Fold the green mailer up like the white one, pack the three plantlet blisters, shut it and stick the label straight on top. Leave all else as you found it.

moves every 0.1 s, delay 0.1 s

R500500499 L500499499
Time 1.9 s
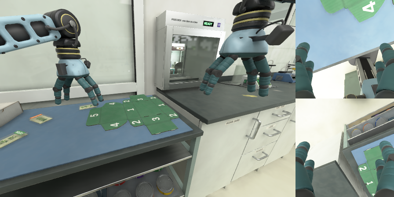C521 R555522321500600500400500508111t519434631i519566631m481566631r481434631e573505256 L440537338500600500600500492112t519566631i519434631m481434631r481566631e417512272 E505521

E498510
E492535
E486566
E481587
E481587
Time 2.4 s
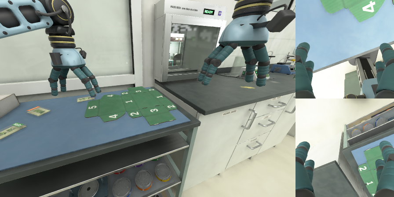C527 R553520322500600500400500506111t519434631i519566631m481566631r481434631e572503258 L437535337500600500600500494112t519566631i519434631m481434631r481566631e416510270 E504527

E486563
hold
hold
hold
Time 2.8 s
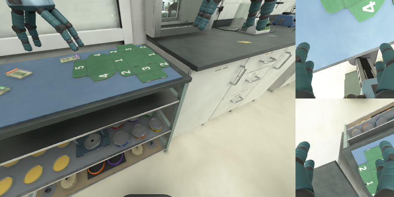C544 R546513327500600500400500499111t519434631i519566631m481566631r481434631e570496265 L430528334500600500600500501112t519566631i519434631m481434631r481566631e413503266 E500544

hold
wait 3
R501498498 L501499499
R501495498e500496501 L501496499e500496501
R501491499e500492501 L501492499e500492501
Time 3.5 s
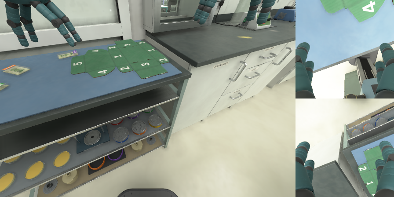C545 R546513327500600500400500499111t519434631i519566631m481566631r481434631e570496265 L430528334500600500600500501112t519566631i519434631m481434631r481566631e413503266 E500545

R500487499e500487501 L500486498e500487501
R500483499e500483501 L500482498e500483501
R500478499e500479501 L500478498e501478501
R500474499e499475501 L500474499e501475501
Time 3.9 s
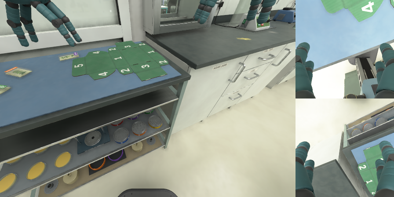C545 R546513327500600500400500499111t519434631i519566631m481566631r481434631e570496265 L430528334500600500600500501112t519566631i519434631m481434631r481566631e413503266 E500545

R501470499e498473502 L501470499e502472502
R501466499e494471502 L501465499e504471503
R501465499e492470501 L501465499e504471503
R500466498e492470500 L500466499e503471503
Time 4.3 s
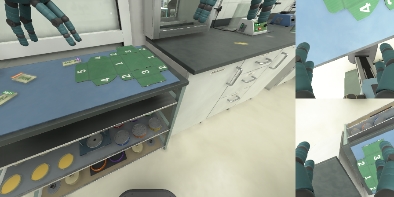C545 R546512327500600500400500499111t519434631i519566631m481566631r481434631e569496265 L430527334500600500600500501112t519566631i519434631m481434631r481566631e413503266 E500545

R500469498e496471501 L500469499e502472502
R500471498e499472501 L500471499e501472501
R501472499e499472502 L501471499e501472501
R501471499e498472501 L501471499e501472501
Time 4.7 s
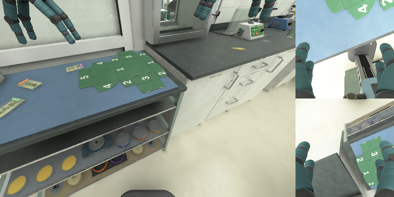C545 R546511327500600500400500499111t519434631i519566631m481566631r481434631e568495265 L430526334500600500600500501112t519566631i519434631m481434631r481566631e414503266 E500545

R501472499e501473502 L501471499e500472501
R500471498e500472502 L500471498e500472501
R500472498e502473502 L500472498e500472501
R500471499e498472501 L500471498e501472501
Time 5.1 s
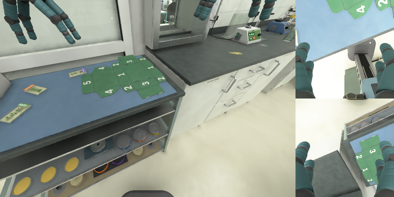C545 R546511327500600500400500499111t519434631i519566631m481566631r481434631e568495265 L430526334500600500600500501112t519566631i519434631m481434631r481566631e414503266 E500545

R501471499e500473502 L501471499e501472501
R501470499e497471501 L501470499e501471502
R501471499e501472502 L501471499e501471501
R500470498e498471501 L500470499e501471501
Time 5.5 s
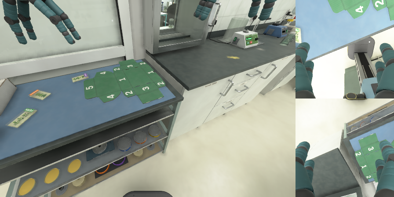C545 R546511327500600500400500499111t519434631i519566631m481566631r481434631e568495265 L430526334500600500600500501112t519566631i519434631m481434631r481566631e414502266 E500545

R500471498e501472502 L500471498e501471501
R500470498e497471501 L500469498e501472502
R501471499e499472502 L501470498e501472502
R501472499e501473502 L501471499e501472502
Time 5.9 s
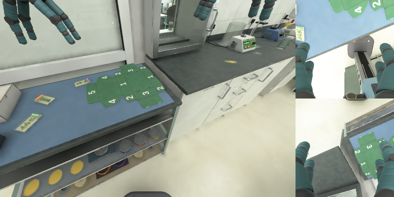C545 R546511327500600500400500499111t519434631i519566631m481566631r481434631e568495265 L430526334500600500600500501112t519566631i519434631m481434631r481566631e414502266 E500545

R501471499e500472502 L501471499e501472502
R500470498e498471501 L500471499e501471502
R501471498e501472502 L500471499e500471501
R500471498e501472502 L500471498e501471501
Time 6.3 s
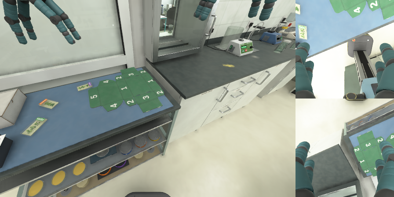C545 R546511327500600500400500499111t519434631i519566631m481566631r481434631e567495265 L430526334500600500600500501112t519566631i519434631m481434631r481566631e414502266 E500545

R500472498e501473502 L501471498e501472501
R501471499e498473502 L501471498e501472502
R501472499e500473502 L501471499e501473502
R501471499e498472502 L500471499e501472502
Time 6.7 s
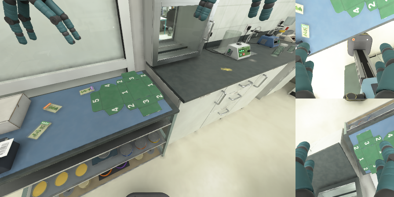C545 R546511327500600500400500499111t519434631i519566631m481566631r481434631e568495265 L430526334500600500600500501112t519566631i519434631m481434631r481566631e414502266 E500545

R500471498e498472501 L500470499e501472502
R500471498e499472501 L500471498e501472501
R500471498e498472501 L501471498e501472501
R501471498e500473502 L501471498e501472501
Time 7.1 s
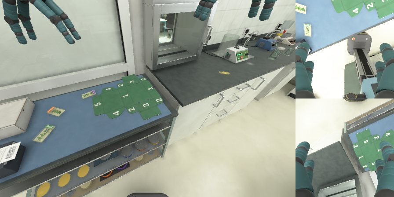C545 R546511327500600500400500499111t519434631i519566631m481566631r481434631e568495265 L430526334500600500600500501112t519566631i519434631m481434631r481566631e414502266 E500545

R501471499e501473502 L501471499e501472502
R501472499e504473504 L501472499e500472501
R501475499e506473503 L501474499e499472501
R501478498e506473501 L500477498e498473500
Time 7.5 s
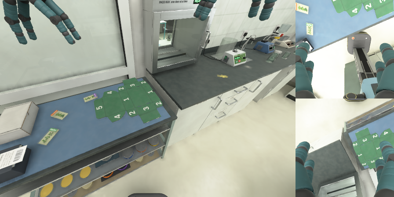C545 R546511327500600500400500499111t519434631i519566631m481566631r481434631e568496265 L430526334500600500600500501112t519566631i519434631m481434631r481566631e414502266 E500545

R501482498e504478500 L500481498e498478500
R500486498e501484501 L500486498e499484500
R500490498e499491502 L500491498e500491501
hold
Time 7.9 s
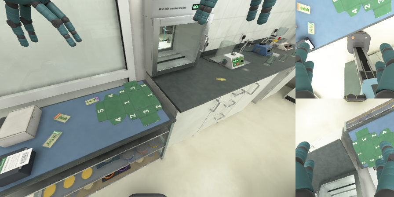C545 R546513327500600500400500499111t519434631i519566631m481566631r481434631e570496265 L430528334500600500600500501112t519566631i519434631m481434631r481566631e413503265 E500545

hold
hold
hold
hold
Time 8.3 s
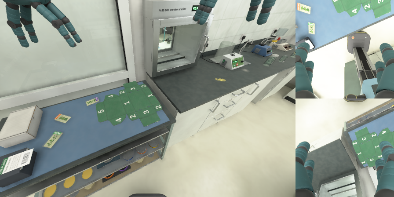C545 R546513327500600500400500499111t519434631i519566631m481566631r481434631e570496265 L430528334500600500600500501112t519566631i519434631m481434631r481566631e413503265 E500545

R499500499500499501500
R496504501500496503500
R489511506500491507500
R481518511500485512500 L501499499
R471525515501478518500
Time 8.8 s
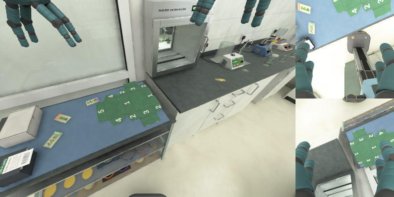C545 R544515329496600500400496494111t519434631i519566631m481566631r481434631e570496265 L430528334500600500600500501112t519566631i519434631m481434631r481566631e413503265 E500545

R460529516502473524500
R450531516504469530500
R441528513506466538500
R434521509509466545500
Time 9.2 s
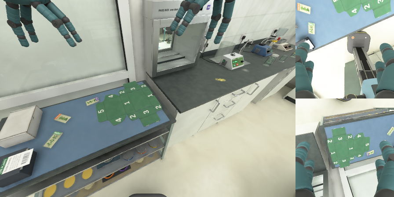C545 R530524334471596496411472465111t519434631i519566631m481566631r481434631e575500270 L430528334500600500600500501112t519566631i519434631m481434631r481566631e413503265 E500545

R430510505513468552500
R432495501517472558500
R440477500520479563500
R455458501523489567500
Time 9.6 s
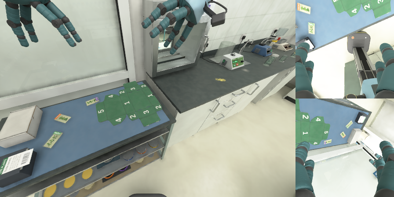C545 R507527336427568489455440434111t519434631i519566631m481566631r481434631e584510278 L430528334500600500600500501112t519566631i519434631m481434631r481566631e413503265 E500545

R475441504525499569500
R498429502527506568500
R519424493531509561500
R537422483534511554500
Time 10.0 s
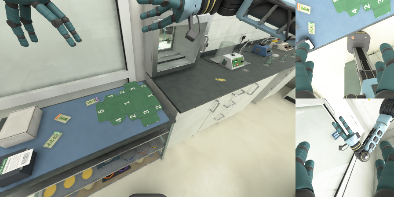C545 R497508336400504495502446416111t519434631i519566631m481566631r481434631e597526282 L430528334500600500600500501112t519566631i519434631m481434631r481566631e413503265 E500545

R551417486533521549500
R557421505521533542500e521541493
R557437528504543533500e516529492
R554461545489548522500e512519492
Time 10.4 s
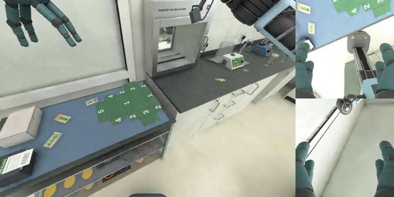C545 R512481335412453511500477403111t519434631i519566631m481566631r481434631e607542281 L430528334500600500600500501112t519566631i519434631m481434631r481566631e413503265 E500545

R555481547484551509500e510514492
R558490537489552495500e509511492
R562491520498551481500e509508491
R562487503505547470500e509502489
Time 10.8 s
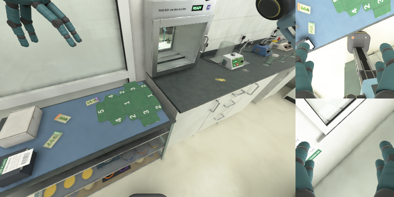C545 R531474351437449559453465419111t519434631i519566631m481566631r481434631e611547278 L430528334500600500600500501112t519566631i519434631m481434631r481566631e413503265 E500545

R559487490509541462500e509500488
R554490482509535456500e508500489
R548495475509530452500e507500490
R542500471508524449500e507500490
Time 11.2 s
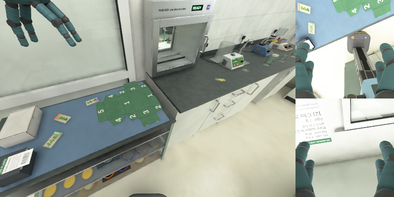C545 R550470350452465581414499449111t519434631i519566631m481566631r481434631e614547274 L430528334500600500600500501112t519566631i519434631m481434631r481566631e413503265 E500545

R536510467505518447500e507501490
R528539472494510447500e508506489
R516593490470503458500e507513491
R504647507443503478500e506523494
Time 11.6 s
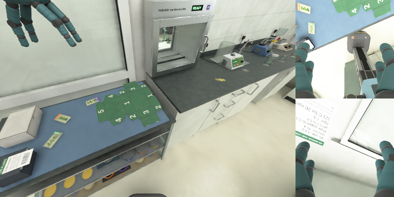C545 R561477341455490589420549466111t519434631i519566631m481566631r481434631e617548270 L430528334500600500600500501112t519566631i519434631m481434631r481566631e413503265 E500545

R498675512428511498500e504526497
R498675504425521507500e502526498
R502658488432528508500e501523498
R506637473439530505500e499521500
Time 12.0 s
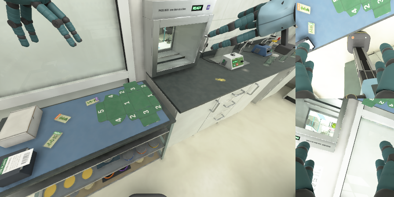C545 R561531344465555576418521447111t519434631i519566631m481566631r481434631e619556267 L430528334500600500600500501112t519566631i519434631m481434631r481566631e413503265 E500545

R509617463448531501500e500520498
R511598458455529497500e499517499
R512580458462526495500e498515500
R511564461469523494500
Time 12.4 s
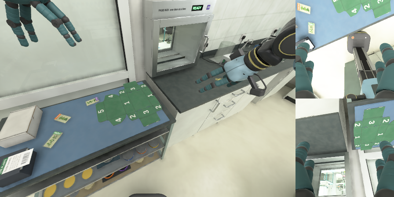C545 R565570333484589542404496473111t519434631i519566631m481566631r481434631e620562266 L430528334500600500600500501112t519566631i519434631m481434631r481566631e413503265 E500545

R510549466475519493500
R508535472481515494500
R506523479487510495500
R503513486492506497500
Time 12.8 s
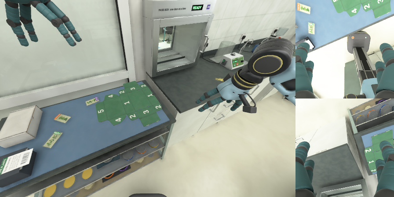C545 R569586322497598519400498495111t519434631i519566631m481566631r481434631e620565264 L430528334500600500600500501112t519566631i519434631m481434631r481566631e413503265 E500545

hold
hold
R500500499
hold
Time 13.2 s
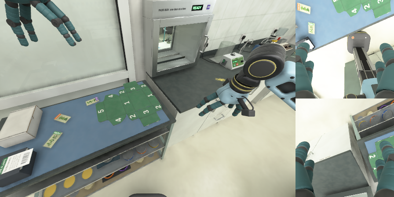C545 R569588319500599514400500499111t519434631i519566631m481566631r481434631e620566264 L430527334500600500600500501112t519566631i519434631m481434631r481566631e413503265 E500545

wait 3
R499499498
hold
R499499498
hold
hold
L500500498
L503503499500501498500
L508508502500502495500
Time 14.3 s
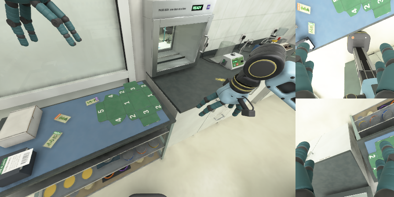C545 R569588319500599514400500499111t519434631i519566631m481566631r481434631e620566264 L430527334500600500600500501112t519566631i519434631m481434631r481566631e413503265 E500545

L517516505499504490500
L526524508498506485500
L537530508497508479500e484520517
L546533507497508472500e479527519
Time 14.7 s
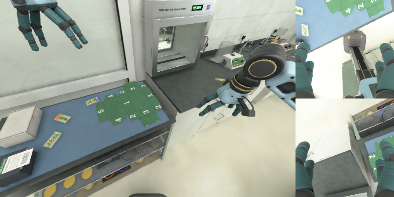C545 R569588319500599514400500499111t519434631i519566631m481566631r481434631e620566264 L434532336508600499600492497112t519566631i519434631m481434631r481566631e411504267 E500545

L554532504496508466500e474535520
L558526500495506459500e472541519
L560516495493503454500e469547517
L556503492491499449500e466553512
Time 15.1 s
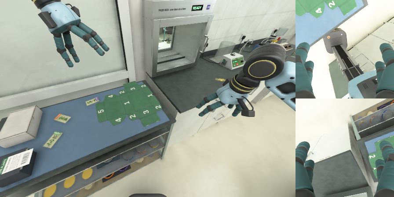C545 R569588319500599514400500499111t519434631i519566631m481566631r481434631e620566264 L451542338539592493591460490112t519566631i519434631m481434631r481566631e404514273 E500545

L547487489489495445500e464558506
L532470489487490442500e462561498
L513455491484485441500e461563487
L490443494481481441500e462561478
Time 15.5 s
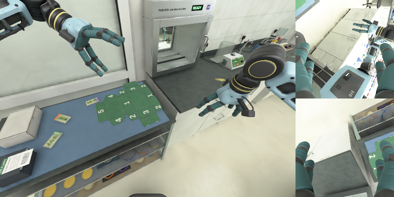C545 R569588319500599514400500499111t519434631i519566631m481566631r481434631e620566264 L469540335582555487555417498112t519566631i519434631m481434631r481566631e393531275 E500545

L467437497479477443500e463557466
R500499498 L447436498477475446500e465550456
Re499502501 L434438498475473451500e468541446
L430443499472472455500e473528441
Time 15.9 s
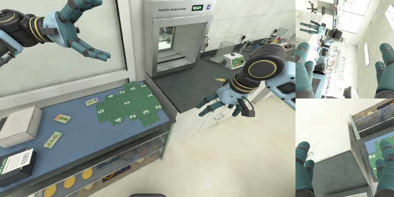C545 R569588319500599514400500499111t519434631i519566631m481566631r481434631e620566264 L464520335600495504494403523112t519566631i519434631m481434631r481566631e382549266 E500545

Re497505503 L440453506465471457500e480516445
L461471521456474458500e488509462
L485495538448479459500e497509487
Re500498500 L506523549443484460500
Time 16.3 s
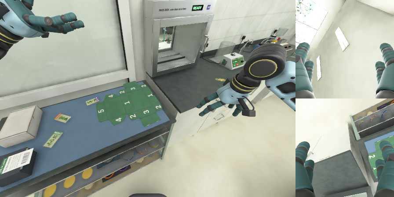C545 R570588319500599514400500499111t519434631i519566631m481566631r481434631e620567265 L444503338580458542442431543112t519566631i519434631m481434631r481566631e375556249 E500545

L521548552439488463500
L531569545437490467500
L536584531437490473500
L535593515438489481500e516520533
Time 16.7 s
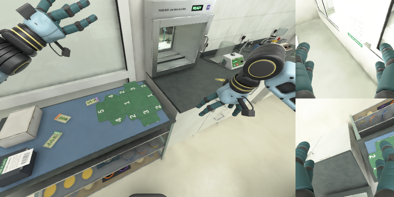C545 R569588319500599514400500499111t519434631i519566631m481566631r481434631e620567264 L447514355554468578417495556112t519566631i519434631m481434631r481566631e376561254 E500545

L528598500440487490500e515517529
L515599487442487500500e513513523
L499597476445488509500e511508517
L484590466447489516500e506503510
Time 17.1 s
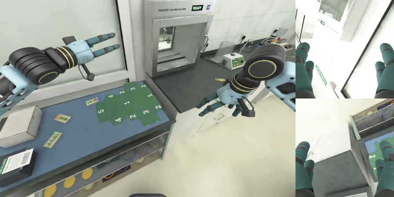C545 R569588319500599514400500499111t519434631i519566631m481566631r481434631e620566264 L456545359541517590414541531112t519566631i519434631m481434631r481566631e380566263 E500545

L471580457450492521500e502499505
L463568450453496523500e501497502
L459555446456499524500
L459541445460502522500
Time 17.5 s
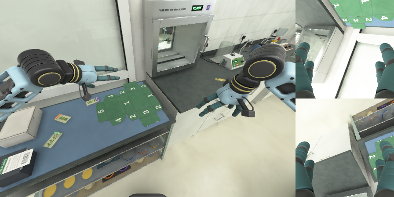C545 R569588319500599514400500499111t519434631i519566631m481566631r481434631e620566264 L449574346524568569406533501112t519566631i519434631m481434631r481566631e381567264 E500545

L461530446464504519500
L465520451469505516500
L471513457473506513500
L477507466479505510500
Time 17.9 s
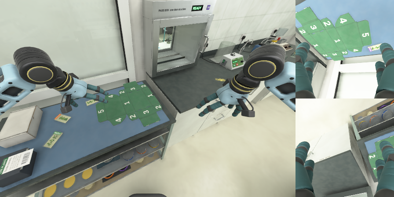C545 R569588319500599514400500499111t519434631i519566631m481566631r481434631e620567264 L436586329508593535401511495112t519566631i519434631m481434631r481566631e380565262 E500545

L483503475484504507500
L489501484490503504500
hold
hold
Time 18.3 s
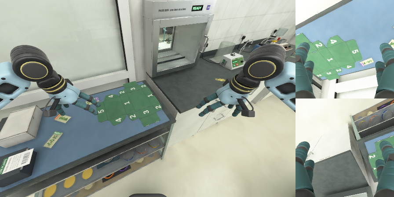C545 R569588319500599514400500499111t519434631i519566631m481566631r481434631e620567264 L430589319501599516400501499112t519566631i519434631m481434631r481566631e379564261 E500545

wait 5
L500499498
hold
hold
hold
B501500501
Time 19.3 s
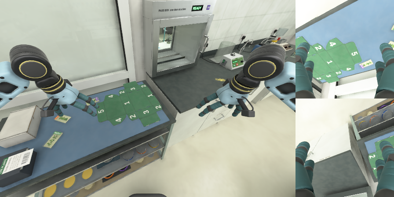C545 R569588319500599514400500499111t519434631i519566631m481566631r481434631e620567264 L429589318500599514400500499112t519566631i519434631m481434631r481566631e379564261 E500545

B504498509
B509495524
B516491541
B522489555
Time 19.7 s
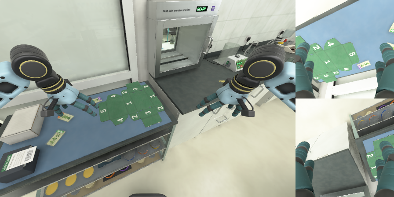C545 R569588320500599514400500499111t519434631i519566631m481566631r481434631e620567263 L429588319500599514400500499112t519566631i519434631m481434631r481566631e379564263 E500545

L501500501 B527487566
B529486572
B530486574
B529487572
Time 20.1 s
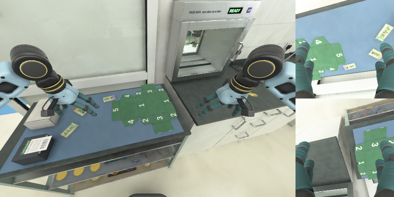C545 R569589319500599514400500499111t519434631i519566631m481566631r481434631e620567259 L429589318500599514400500499112t519566631i519434631m481434631r481566631e379564262 E500545

B526488565
B521489554
B516492540
B510495525
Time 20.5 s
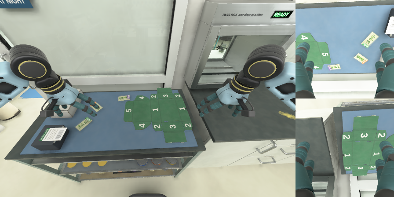C545 R569588319500599514400500499111t519434631i519566631m481566631r481434631e620566261 L429589318500599514400501499112t519566631i519434631m481434631r481566631e379564261 E500545

hold
hold
hold
hold
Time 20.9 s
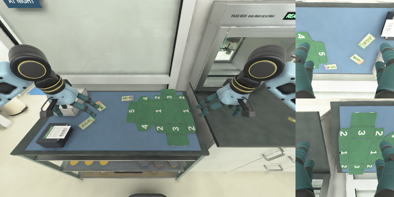C545 R569588319500599514400500499111t519434631i519566631m481566631r481434631e620566264 L429588318500599514400500499112t519566631i519434631m481434631r481566631e379564260 E500545

hold
hold
hold
hold
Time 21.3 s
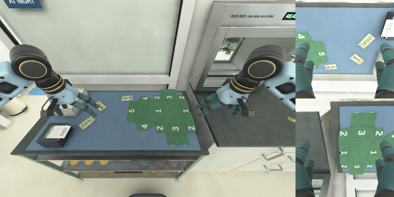C545 R569588319500599514400500499111t519434631i519566631m481566631r481434631e620567264 L429589318500599514400500499112t519566631i519434631m481434631r481566631e379564261 E500545

hold
R492497505503505503500e497499506
R483497514505511506500t500502500i500499500m500499500r500501500e495498511
R469503525507517510500t500505502i500492503m500492503r500508503e489503519
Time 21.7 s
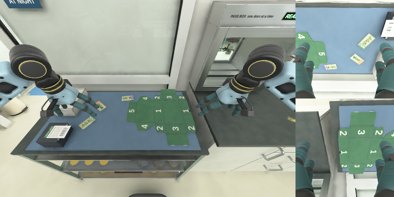C545 R568588320499599515400499501111t519434631i519566631m481566631r481434631e620566264 L429588318500599514400500499112t519566631i519434631m481434631r481566631e379564261 E500545

R458511532508520512500t500504500i500496500m500496500r500504500
R447522537509521513500t500504499i500497499m500497499r500504499
R441530540509521514500t500502499i500499499m500499499
R437536541508521514500t500504499i500497499m500497499r500503499
